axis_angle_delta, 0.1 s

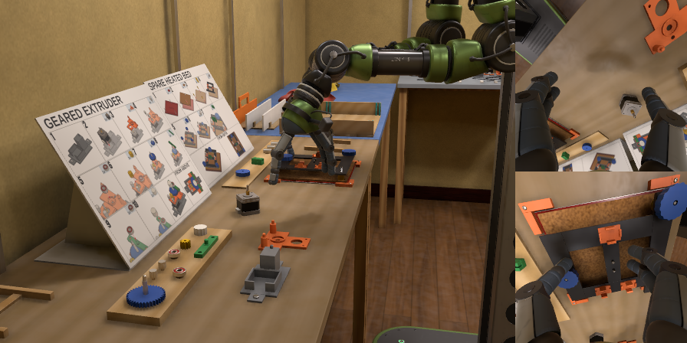R 417 -26 53, -12 2 -99, -99 7 12, 80, tips 0 -51 145, 12 46 146, -12 46 147. L 369 327 97, 1 0 -100, 71 71 0, 122, tips 0 70 146, 12 -69 147, -12 -69 147. Base. Camera 146 1482 444, 26 -93 -28, -97 -26 -2

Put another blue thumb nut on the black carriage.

right position: -0.4 3.0 0.0; rotation: -0.89 0.44 -0.12 0.2; gripper: 7.1; thumb: 0.0 0.8 0.0; index: 0.0 0.1 0.0; middle: 0.0 0.1 0.0
left position: 0.0 0.0 0.0; gripper: 12.1; thumb: 0.0 0.0 0.0; index: 0.0 -0.1 0.0; middle: 0.0 -0.1 0.0
base: 0.0 0.0 0.0
